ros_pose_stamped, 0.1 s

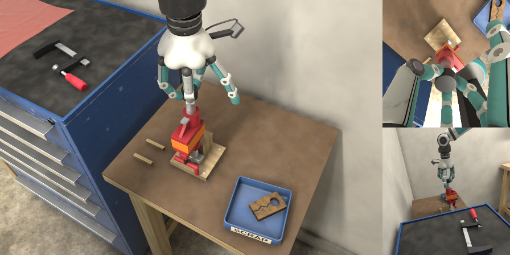R 645 -13 1044, 0 0 -100, -98 -22 0, 26, tips 0 -21 146, 91 -29 145, 13 16 147, -12 18 146, -89 -29 145. Base. Camera 338 -395 1504, 40 51 -76, 74 -67 -5
pose: {position: {x: 0.6451, y: -0.0129, z: 1.0442}, orientation: {x: 0.780, y: -0.626, z: 0.002, w: 0.001}}
gripper: {position: 0.0257}
thumb: {thumb_x: 0.0000, thumb_y: -0.0208, thumb_z: 0.1455}
index: {index_x: 0.0907, index_y: -0.0290, index_z: 0.1449}
middle: {middle_x: 0.0130, middle_y: 0.0155, middle_z: 0.1465}
ring: {ring_x: -0.0117, ring_y: 0.0179, ring_z: 0.1462}
little: {little_x: -0.0891, little_y: -0.0293, little_z: 0.1450}
base: {forward: 0.0000, left: 0.0000, turn_left: 0.000}

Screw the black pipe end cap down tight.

pose: {position: {x: 0.6443, y: -0.0118, z: 1.0452}, orientation: {x: 0.788, y: -0.615, z: 0.002, w: 0.002}}
gripper: {position: 0.0255}
thumb: {thumb_x: 0.0000, thumb_y: -0.0216, thumb_z: 0.1455}
index: {index_x: 0.0904, index_y: -0.0288, index_z: 0.1451}
middle: {middle_x: 0.0130, middle_y: 0.0165, middle_z: 0.1465}
ring: {ring_x: -0.0127, ring_y: 0.0179, ring_z: 0.1462}
little: {little_x: -0.0897, little_y: -0.0291, little_z: 0.1452}
base: {forward: 0.0000, left: -0.0001, turn_left: 0.000}
